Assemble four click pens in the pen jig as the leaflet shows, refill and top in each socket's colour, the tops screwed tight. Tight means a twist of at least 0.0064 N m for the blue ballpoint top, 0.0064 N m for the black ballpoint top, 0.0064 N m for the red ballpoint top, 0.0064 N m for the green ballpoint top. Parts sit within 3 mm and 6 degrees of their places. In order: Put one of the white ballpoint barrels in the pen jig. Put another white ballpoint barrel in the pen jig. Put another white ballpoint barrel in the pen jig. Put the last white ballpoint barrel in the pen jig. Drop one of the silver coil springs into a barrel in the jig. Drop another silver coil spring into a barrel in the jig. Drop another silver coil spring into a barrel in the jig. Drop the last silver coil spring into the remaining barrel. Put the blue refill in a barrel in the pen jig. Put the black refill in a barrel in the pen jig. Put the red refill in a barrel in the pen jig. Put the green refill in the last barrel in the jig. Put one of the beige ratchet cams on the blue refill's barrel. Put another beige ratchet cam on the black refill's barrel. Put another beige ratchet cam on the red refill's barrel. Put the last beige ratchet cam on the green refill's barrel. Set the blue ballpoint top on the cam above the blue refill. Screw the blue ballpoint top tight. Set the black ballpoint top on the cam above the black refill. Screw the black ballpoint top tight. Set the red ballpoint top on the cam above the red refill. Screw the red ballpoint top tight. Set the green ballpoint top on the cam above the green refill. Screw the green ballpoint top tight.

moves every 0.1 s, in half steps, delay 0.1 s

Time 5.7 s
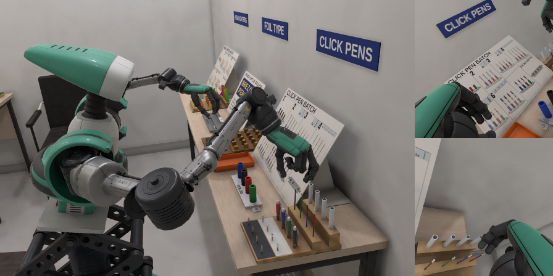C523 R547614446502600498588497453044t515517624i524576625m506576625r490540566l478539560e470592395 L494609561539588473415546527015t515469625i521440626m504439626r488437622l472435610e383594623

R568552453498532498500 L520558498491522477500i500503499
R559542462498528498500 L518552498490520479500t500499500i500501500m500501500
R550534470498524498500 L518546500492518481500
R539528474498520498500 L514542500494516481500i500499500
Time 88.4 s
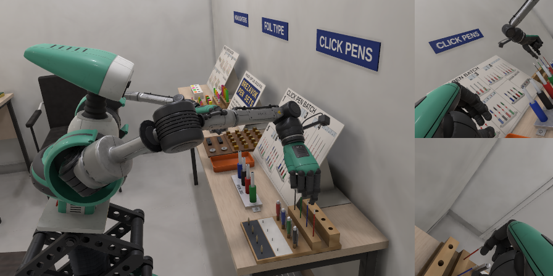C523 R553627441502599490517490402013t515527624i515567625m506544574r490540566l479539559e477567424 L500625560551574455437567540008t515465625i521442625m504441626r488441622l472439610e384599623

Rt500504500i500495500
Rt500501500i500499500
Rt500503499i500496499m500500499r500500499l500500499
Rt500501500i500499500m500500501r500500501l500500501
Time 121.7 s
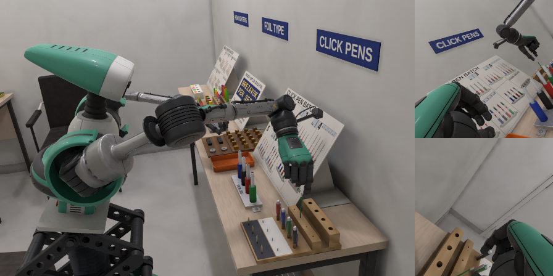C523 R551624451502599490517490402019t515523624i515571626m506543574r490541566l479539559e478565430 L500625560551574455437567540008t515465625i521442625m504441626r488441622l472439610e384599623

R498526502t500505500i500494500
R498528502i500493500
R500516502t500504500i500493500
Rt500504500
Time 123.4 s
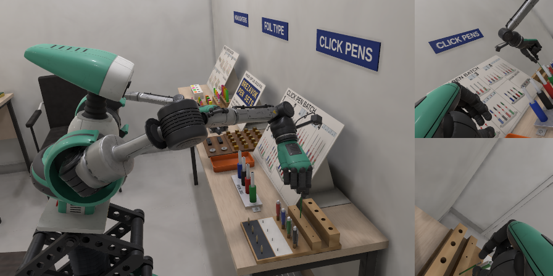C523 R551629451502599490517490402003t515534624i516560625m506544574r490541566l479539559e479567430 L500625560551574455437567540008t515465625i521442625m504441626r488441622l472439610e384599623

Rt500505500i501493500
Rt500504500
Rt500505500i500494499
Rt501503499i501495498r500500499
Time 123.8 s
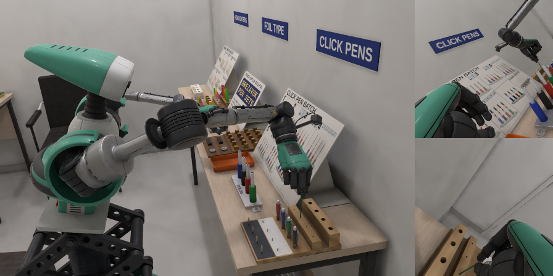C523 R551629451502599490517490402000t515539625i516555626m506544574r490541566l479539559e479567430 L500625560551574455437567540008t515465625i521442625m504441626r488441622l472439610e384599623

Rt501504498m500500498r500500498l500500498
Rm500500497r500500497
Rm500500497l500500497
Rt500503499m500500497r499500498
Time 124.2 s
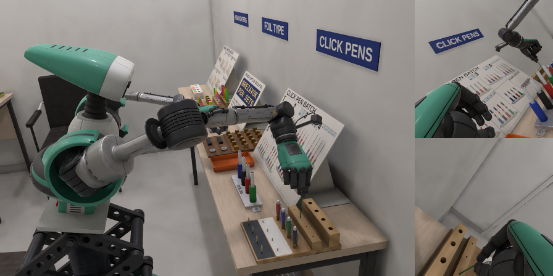C523 R551629451502599490517490402000t515539624i517554626m506544572r491541564l478539558e479567430 L500625560551574455437567540008t515465625i521442625m504441626r488441622l472439610e384599623

hold
R500496500
R500490500
R500474500
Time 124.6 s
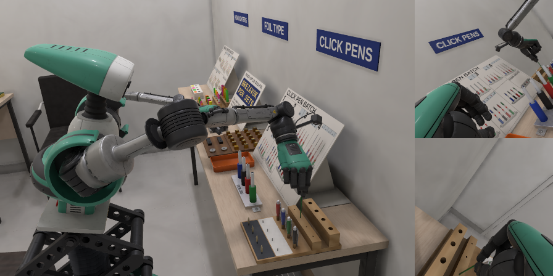C523 R551629451502599490517490402000t515539624i517554626m506544569r490540562l478539556e479567430 L500625560551574455437567540008t515465625i521442625m504441626r488441622l472439610e384599623

R498456500
R500430500e489474507
R498410500e484466512
R496396504e484464516
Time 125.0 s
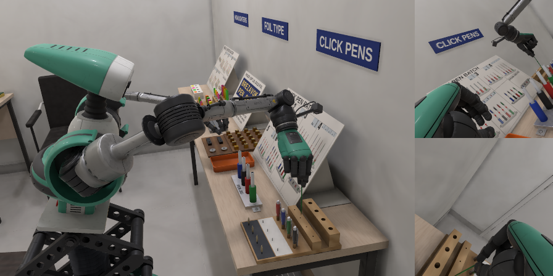C523 R551618451502599490517490402000t515539624i517554626m506544569r490540562l478539556e478564430 L500625560551574455437567540008t515465625i521442625m504441626r488441622l472439610e384599623

R489400511e484468516
R470422535500494500500e481466512
R447456560500486500500e477466503
R433482577502482500500e478470499
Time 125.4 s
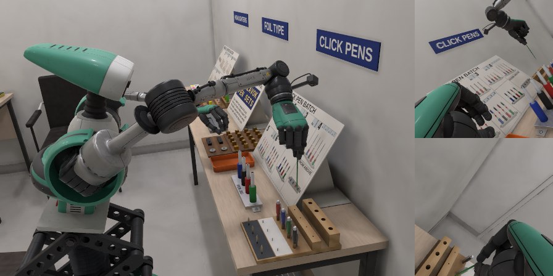C523 R547601456503599490520490403000t515539624i517554626m506544569r490540562l478539556e474557433 L500625560551574455437567540008t515465625i521442625m504441626r488441622l472439610e384598623

R428490582502482500500
R426498582502482500500
R428500582502482500500
R437502573502482500500e488482517
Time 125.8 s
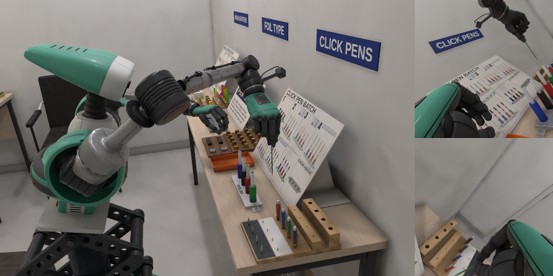C523 R530599474505600491534490406000t515539624i517554626m506544569r490540562l478539556e469551433 L500625560551574455437567540008t515465625i521442625m504441626r488441622l472439610e384599623

R444504564502484502500
R461510544502490502500
R477518528
R490516513
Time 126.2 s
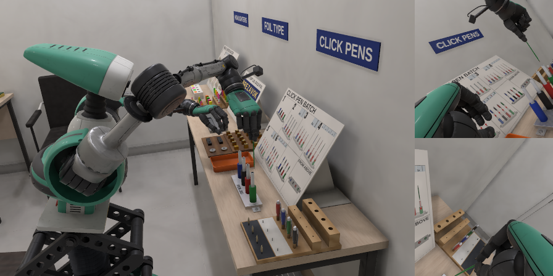C523 R522601483505600492541491409000t515539624i517554626m506544569r490540562l478539556e468549436 L500625560551574455437567540008t515465625i521442625m504441626r488441622l472439610e384598623

hold
hold
hold
hold
Rt501504499i500497499r500501499l501501499
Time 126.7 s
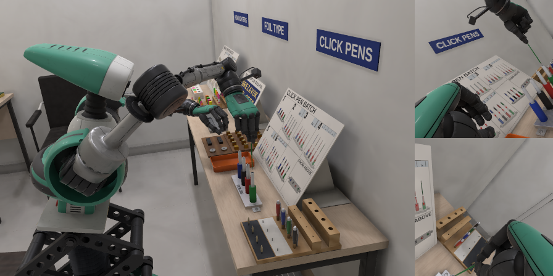C523 R521602485504600492541491409000t515539624i517554626m506544569r490540562l478539556e468550437 L500625560551574455437567540008t515465625i521442625m504441626r488441622l472439610e384598623

R500500500
R500502500498500500500
R498502500498500502500
hold
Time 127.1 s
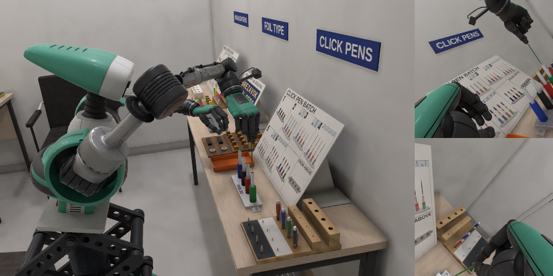C523 R521603485504600492541491409000t515540624i516554626m506544569r490541561l479540555e468550437 L500625560551574455437567540008t515465625i521442625m504441626r488441622l472439610e384598623

R500498500
hold
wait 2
R500502500
R500506500500500498500
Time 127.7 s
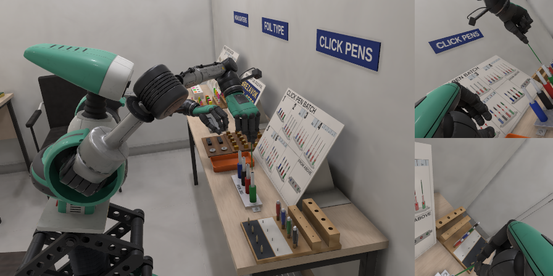C523 R521603485503600491541491409000t515540624i516554626m506544569r490541561l479540555e468550437 L500625560551574455437567540008t515465625i521442625m504441626r488441622l472439610e384598623

R500512500
R500520500
R500536500
R500552500
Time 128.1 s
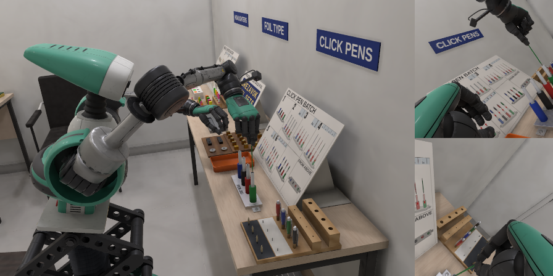C523 R521605485504600492541491409000t515540624i516554626m506544569r490541561l479540555e469550437 L500625560551574455437567540008t515465625i521442625m504441626r488441622l472439610e384598623

R500560500e512514503
R500558500
R498544500
R498532500
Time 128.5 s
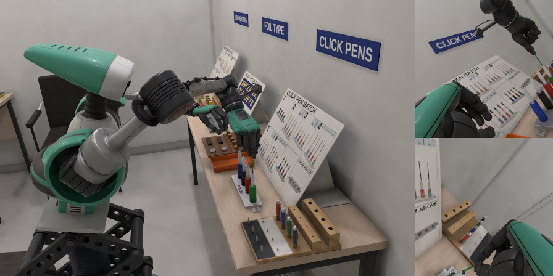C523 R521616485504600491541490409000t515540624i516554626m506544569r490541561l479540555e471553438 L500625560551574455437567540008t515465625i521442625m504441626r488441622l472439610e384598623

R498526500
R500524500
R500526500
R500526500
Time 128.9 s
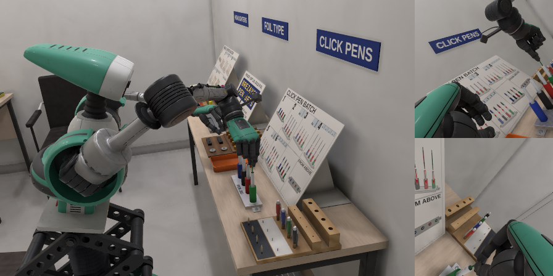C523 R521622485504600492541491409000t515540624i516554626m506544569r490541561l479540555e473556438 L500625560551574455437567540008t515465625i521442625m504441626r488441622l472439610e384598623

R500518500
hold
hold
hold
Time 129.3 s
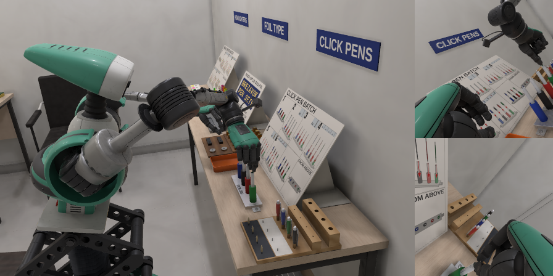C523 R521626485504600492541491409000t515540624i516554626m506544569r490541561l479540555e474557438 L500625560551574455437567540008t515465625i521442625m504441626r488441622l472439610e384598623

Rt500502499i500498499
R500502500t500501500i500499500
Rt500499500i500501500
Rt500498500i500502500
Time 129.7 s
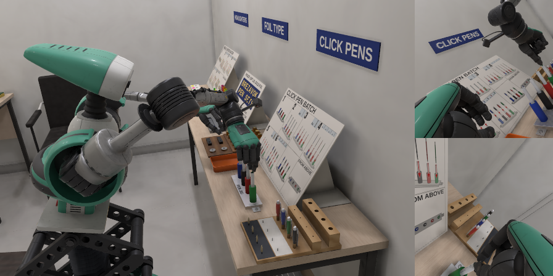C523 R521626485504600492541491409000t515539624i516555626m506544569r490541561l479540555e474557438 L500625560551574455437567540008t515465625i521442625m504441626r488441622l472439610e384598623

Rt500497500i500502500
R498496498t500497500i499503500
R497482494t500492500i499508500m500500502r500500502l500500502
R496470485t500487500i499513499r500499503l500499502
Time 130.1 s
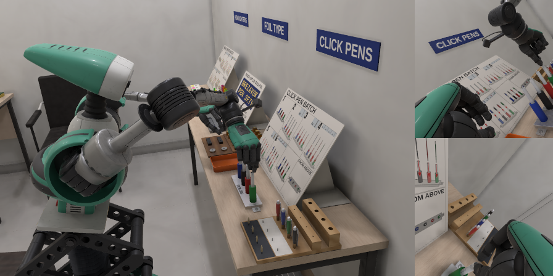C523 R521626485504600492541491409000t515537624i516557626m506544569r490541561l479540555e474557438 L500625560551574455437567540008t515465625i521442625m504441626r488441622l472439610e384598623

R491470459502498502500t500485500i499515500m500500502l500499503e481480458
R486480430506496503500m500500502r500500502e473482422
R483490407507494505500m500500502r500500502l500500502e467490400
R479500401509494505500m500500502
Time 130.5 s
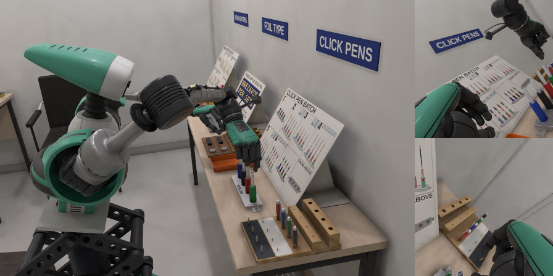C523 R520621477503600493542492410021t515522624i515572626m506544572r490540564l478539558e471554429 L500626560551574455437567539008t515465625i521442625m504441626r488441622l472439610e384598623

R481518405507494505500
R482540415507494505500m500500501
R489562442l501500500e495548435
R494572469
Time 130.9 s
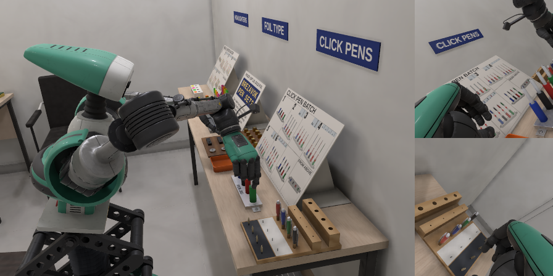C523 R516625458501600500546499411024t515520624i515573626m506544574r490540566l478539559e464557408 L500625560551574455437567540008t515465625i521442625m504441626r488441622l472439610e384599623

R497564490
R500544498
R500522500
R498508500
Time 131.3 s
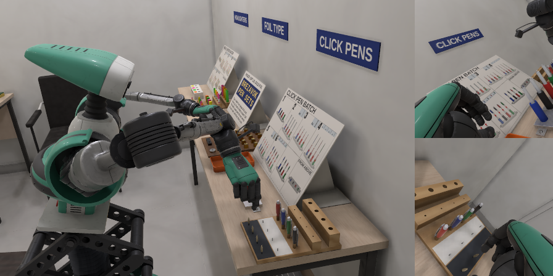C523 R515637455500600500547500412024t515520624i515573626m506543574r490540566l479539559e467564404 L500625560551574455437567540008t515465625i521442625m504441626r488441622l472439610e384599623

hold
hold
hold
R498520500t500506500i500493500
R498542500t500511500i500488500
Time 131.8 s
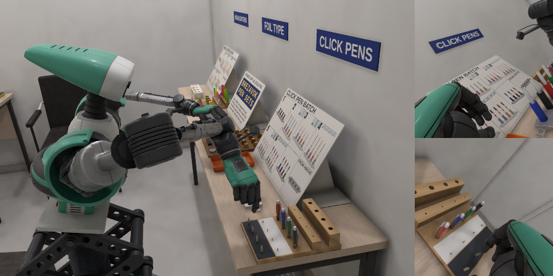C523 R515638454500600500547500412024t515520624i515573626m506543574r490540566l479539559e467565404 L500625560551574455437567540008t515465625i521442625m504441626r488441622l472439610e384599623

R498556498t500511500i500493499
R500554500t500504500i501494499
R498538500t500503500e512526497
R498520500t500501499i500496499e509524495
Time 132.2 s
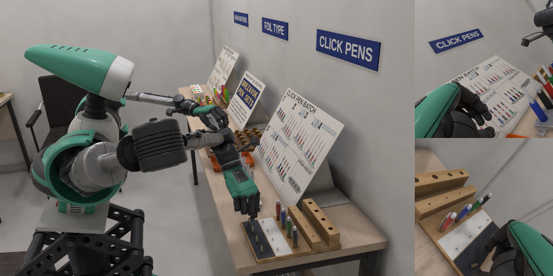C523 R515649454500600500547500412008t515530624i516563625m506544574r490540566l479539559e470570405 L500625560551574455437567540008t515465625i521442625m504441626r488441622l472439610e384599623

R500508498t500501500i500499500e503512494
Rt500502500e500502498
Rt500506499i500496499m500500498r500500498l500500498
Rt500501500i500501500m499500500r500499500l500499500
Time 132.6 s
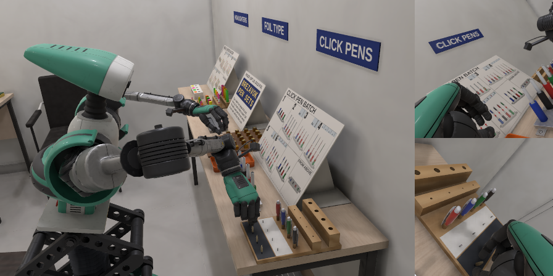C523 R515651454500600500547500412006t515532624i516561625m506544574r490540566l479539559e471571404 L500625560551574455437567540008t515465625i521442625m504441626r488441622l472439610e384599623

Rt500504499i500496499m500500499r500500499l500500499
R498498500t500499500i500502500m500500501r500500501l500500501
R498496500t500504499i500497499m500500499r500501499l500501499
Rt500504499i500497499m500500497r500500497l501500497
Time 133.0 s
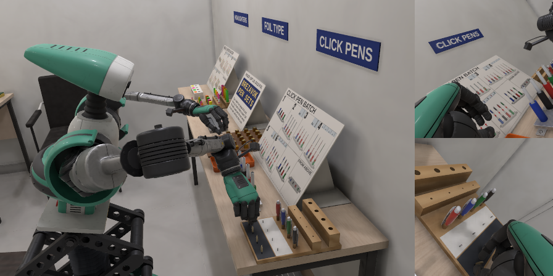C523 R515651454500600500547500412002t515535623i516559624m506544573r490540565l478539559e471571404 L500625560551574455437567540008t515465625i521442625m504441626r488441622l472439610e384599623

Rr500500497l501501497
R500500500i500498500m500500497r500500497
Rt499494502i499504502m500500502r500500502l500500502
Rt500494502i499505502m500499503r500500502l500500502
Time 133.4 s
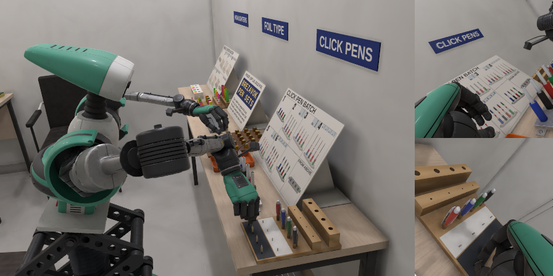C523 R515650454500600500547500412000t515538623i516557624m506544570r490540562l479540556e471571404 L500625560551574455437567540008t515465625i521442625m504441626r488441622l472439610e384599623

hold
Rm500500502r500500502l500500502
Rt500504500i500498500l500499502
Rt500506500i501495500
Rt500506500
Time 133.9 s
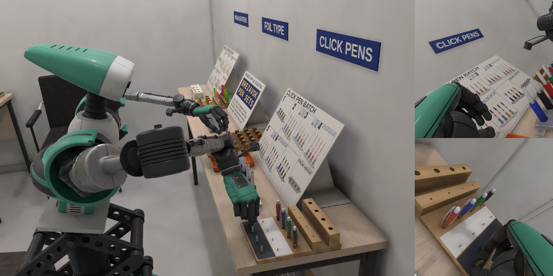C523 R515650454500600500547500412004t515533625i515561625m506543574r490540565l479539559e471571404 L500625560551574455437567540008t515465625i521442625m504441626r488441622l472439610e384599623

Rt500505500i501495500
Rt500505500i500495500
Rt500500499
Rt500505498i500496498m500500499l500500499
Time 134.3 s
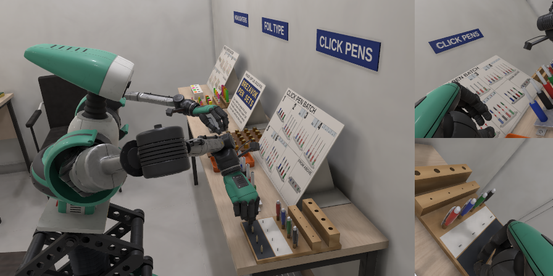C523 R515650454500600500547500412000t515539625i516556626m506543574r490540566l478539560e471571404 L500625560551574455437567540008t515465625i521442625m504441626r488441622l472439610e384599623

Rt500509497i501493497m500500497r500500497l501500497
Rt501510497
Rm500500497r500500497l501501497
Rm500500497r500500497l501501497
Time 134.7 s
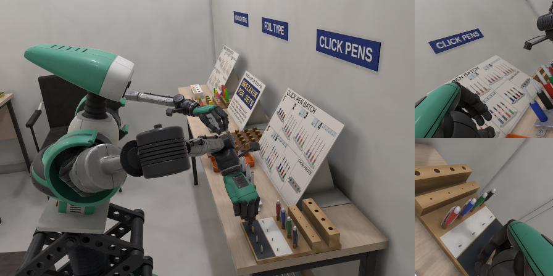C523 R515650454500600500547500412000t515540624i516555625m506543571r490540563l479539557e471571404 L500625560551574455437567540008t515465625i521442625m504441626r488441622l472439610e384599623

R500500500m500500497
Rm500500497r500500497l500500498
hold
Rm500500497r500501498l500501498
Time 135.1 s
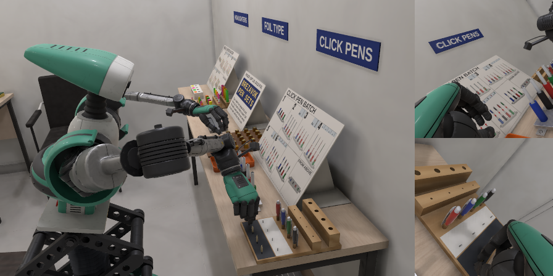C523 R515650454500600500547500412000t515540624i516555626m506544568r490540560l479540554e471571404 L500625560551574455437567540008t515465625i521442625m504441626r488441622l472439610e384599623

hold
R498498502
R498494502m500501499r499501499
R500482500
R500468500500502500500
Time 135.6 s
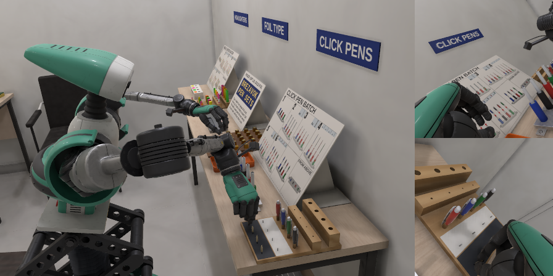C523 R515650455500600500547500412000t515540624i516555626m506544565r490541558l479541552e471571405 L500625560551574455437567540008t515465625i521442625m504441626r488441622l472439610e384599623

R500446500498502500500
R498424502498504500500
R499408510
R499404522498504500500e490462519
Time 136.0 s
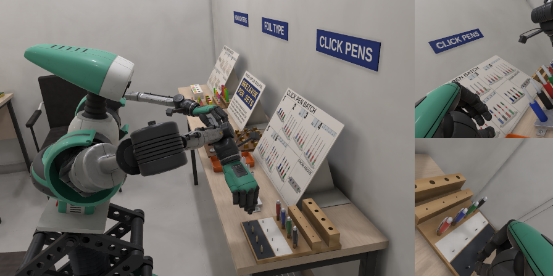C523 R515640455500600499545499411000t515540624i516555626m506545565r490541558l479541552e469568404 L500625560551574455437567540008t515465625i521442625m504441626r488441622l472439610e384599623

R501416546498504500500e503460543
R501438575498506500500e518464571
R501466597498506500500e530476590
R500488605498506500500e526474606
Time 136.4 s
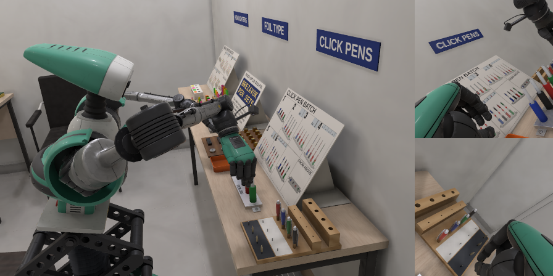C523 R515622466501600498542498409000t515540624i516555626m506545565r490541558l479541552e470560416 L500625560551574455437567540008t515465625i521442625m504441626r488441622l472439610e384599623

R502496607e517474611
R500498607500504498500e511480612
R500498607498504498500e509494610
R500498607e508506608
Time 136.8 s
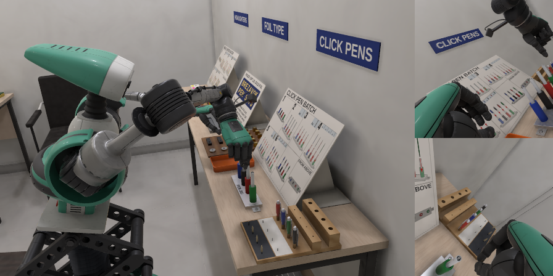C523 R515622485501600497539497408000t515540624i516555626m506545565r490541558l479541552e473556433 L500625560551574455437567540008t515465625i521442625m504441626r488441622l472439610e384599623

R502500607500504500500e504516605
R500500607e502526603
R500502603500504498500e505544593
R499502595e508556587
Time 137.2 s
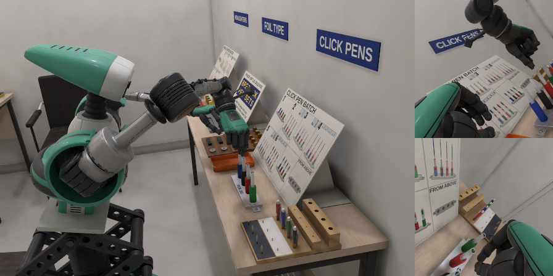C523 R515622506501600495536496407000t515540624i516555626m506545565r490541558l479541552e474559455 L500626560551574455437567540008t515465625i521442625m504441626r488441622l472439610e384599623

R499510574500504498500e508560571
R501518546500502498500e505544547
R502520520
R501510506
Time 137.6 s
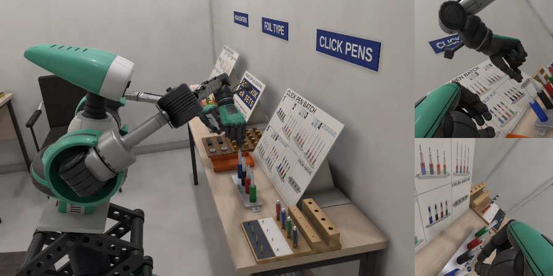C523 R514624522501600495534495406000t515540624i516555626m506545565r490541558l479541552e475570470 L500626560551574455437567540008t515465625i521442625m504441626r488441622l472439610e384599623

hold
hold
hold
R500500500
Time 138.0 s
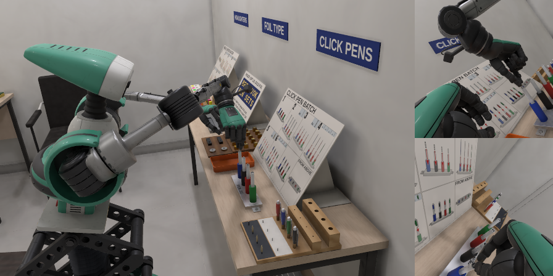C523 R515625523502600495535495406000t515540624i516555626m506545565r490541558l479541552e475571470 L500625560551574455437567540008t515465625i521442625m504441626r488441622l472439610e384599623

R500500502496500500500t501507498i501492497r500501499
R498500504492500499500e489498523
R498500504492500499500
R498500502
R500502498
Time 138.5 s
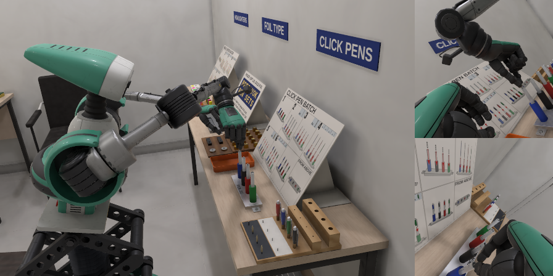C523 R514625524502600491535491407000t515540625i516554625m506545565r490542557l479541552e473570473 L500625560551574455437567540008t515465625i521442625m504441626r488441622l472439610e384599623

R500506498
R500508500
R500508500
hold
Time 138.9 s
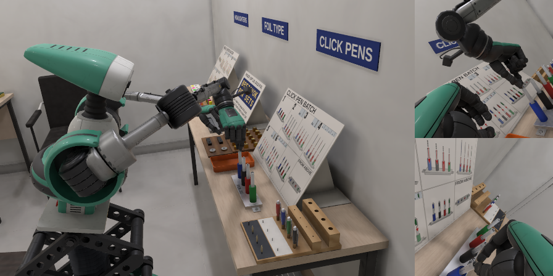C523 R514627523502600491534491407000t515540625i516554625m506545565r490542557l479541552e474571473 L500625560551574455437567540008t515465625i521442625m504441626r488441622l472439610e384599623

hold
hold
R500500500t501504499i501497499
Rt501500500i500499500
R500502500t500499500i500501500
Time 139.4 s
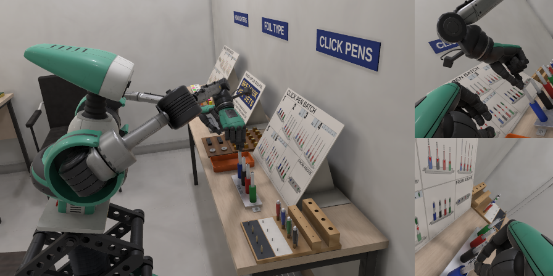C523 R514627523502600491534491407000t515539625i516554625m506545565r490542557l479541552e474571473 L500625560551574455437567540008t515465625i521442625m504441626r488441622l472439610e384599623

Rt500498500i500501500
Rt500498500i500502500
R498496500t500497500i500503500
R498478500t500492500i499509500m500499503r500499502l500499502
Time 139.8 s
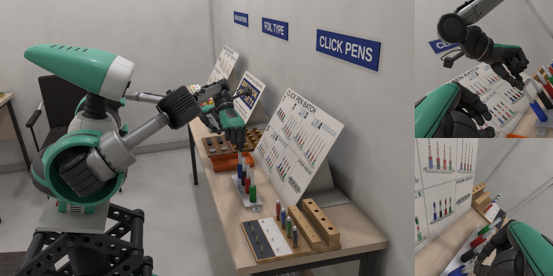C523 R515627523502600491535491407000t515537625i516556626m506545565r490542557l479541552e474571473 L500625560551574455437567540008t515465625i521442625m504441626r488441622l472439610e384599623

R499460494t500487500i499514500m500499505r500497503l500499503e491476493
R500452464502498500500t500485500i499515500m500501504r500499506e499458460
R502460430502496500500m500501504
R503474402504496500500m500500502r500500504l500500502e510448396
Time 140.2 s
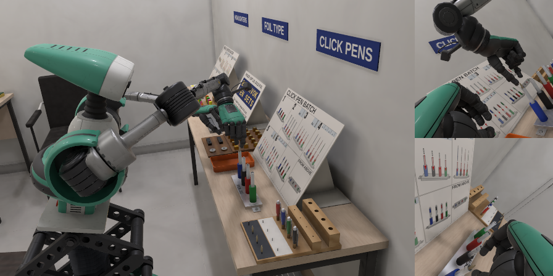C523 R514621521502600491535491407016t515525625i515569625m507544569r490540561l478540555e473567471 L500625560551574455437567539008t515465625i521442625m504441626r488441622l472439610e384599623

R503490390504496502500m500499504r500500502e494442393
R501498383504494502500r500500502l500500502e489448390
R499500383502494502500e489468386
R501498383504494502500l501500502e487482384
